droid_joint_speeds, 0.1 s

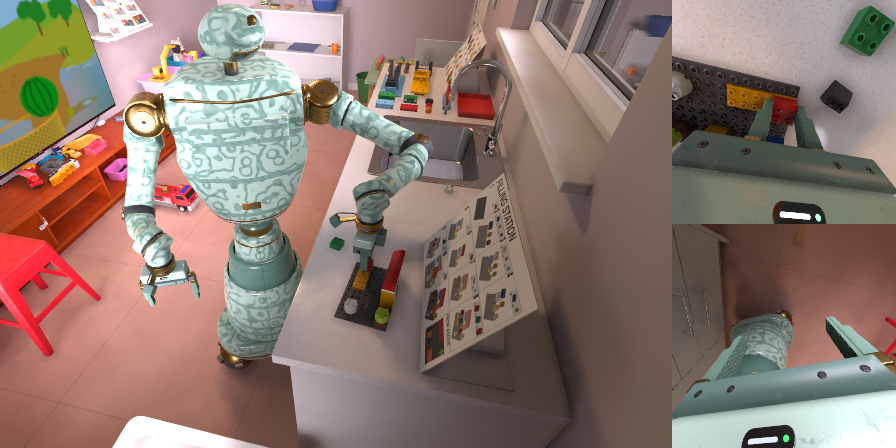R joints 10 20 -15 117 141 149 143, 361 -242 335, 0 0 -100, 0 -100 0, 110. L joints 67 55 -67 108 111 -114 -35, 452 286 464, 1 0 -100, -86 52 -1, 31. Torso joints 348. Base. Camera 1136 41 1196, -75 18 -64, 22 98 1

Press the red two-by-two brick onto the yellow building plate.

[0.00, 0.00, 0.00, 0.01, 0.00, 0.00, 0.00, 0.00, 0.00, 0.00, 0.00, 0.01, 0.00, 0.00, 0.01, 0.81, -0.001, 0.000, 0.000, 0.00]
